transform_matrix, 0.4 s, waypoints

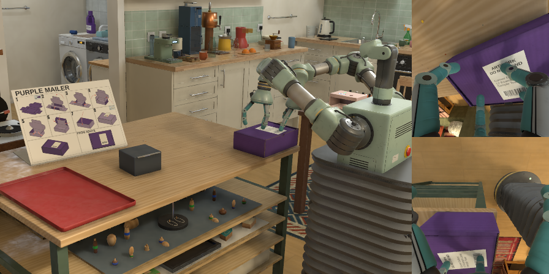R 471 -177 961, 0 -2 -100, -86 50 -1, 142, tips 0 -108 127, 93 53 131, -96 55 128. L 551 -1 992, -1 22 -98, 8 -97 -22, 84, tips 0 49 147, 44 -25 147, -43 -25 147. Base. Camera -669 1713 1587, 63 -71 -30, -74 -67 3
right matrix: -0.504 -0.864 0.001 0.471 -0.864 0.504 -0.025 -0.177 0.021 -0.013 -1.000 0.961; gripper: 0.142; thumb: 0.000 -0.108 0.127; index: 0.093 0.053 0.131; middle: -0.096 0.055 0.128
left matrix: 0.997 0.075 -0.006 0.551 0.074 -0.973 0.220 -0.001 0.011 -0.220 -0.975 0.992; gripper: 0.084; thumb: 0.000 0.049 0.147; index: 0.044 -0.025 0.147; middle: -0.043 -0.025 0.147
base: 0.000 0.000 0.000

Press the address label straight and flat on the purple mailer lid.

right matrix: -0.504 -0.864 0.000 0.472 -0.864 0.503 -0.030 -0.171 0.026 -0.015 -1.000 0.953; thumb: 0.000 -0.109 0.127; index: 0.095 0.055 0.128; middle: -0.095 0.055 0.128
left matrix: 0.997 0.073 -0.013 0.551 0.074 -0.967 0.244 -0.001 0.006 -0.244 -0.970 0.984; gripper: 0.092; thumb: 0.000 0.061 0.147; middle: -0.044 -0.025 0.147
